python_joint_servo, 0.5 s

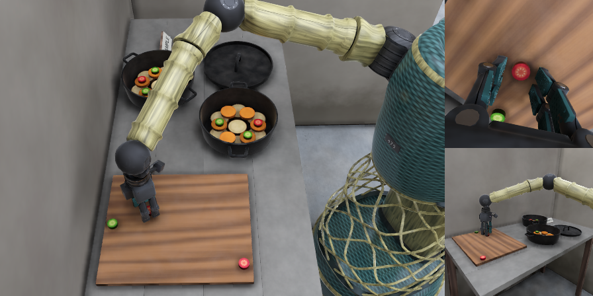R joints 110 28 55 77 -66 -71 33, 893 -169 848, -1 -1 -100, -12 99 0, 48. Torso joints 538. Base. Camera 993 575 1993, -26 -57 -78, -91 42 0
arm.servo_j([1.918, 0.481, 0.958, 1.351, -1.149, -1.238, 0.581])
arm.gripper.move(0.048)
torso.move(0.538)
base.move(0.000, 0.000, 0.000)

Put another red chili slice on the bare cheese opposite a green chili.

arm.servo_j([1.914, 0.481, 0.948, 1.361, -1.159, -1.218, 0.589])
